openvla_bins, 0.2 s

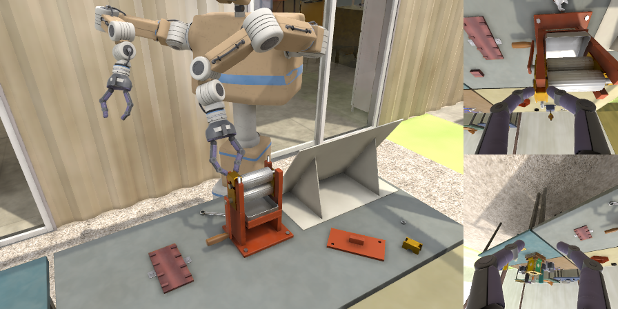R -427 -144 1229, -14 99 -3, 97 13 -19, 54, tips 0 -35 146, 0 35 146. L -4 45 1003, 25 97 2, 90 -24 37, 19, tips 0 18 145, 0 -17 146. Base. Camera 788, -5 -87 -49

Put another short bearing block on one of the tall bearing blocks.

128 128 128 128 128 128 110 128 128 128 128 128 128 128 132 130 128 128 128 8 128 128 128 128 128 128 128 128 128
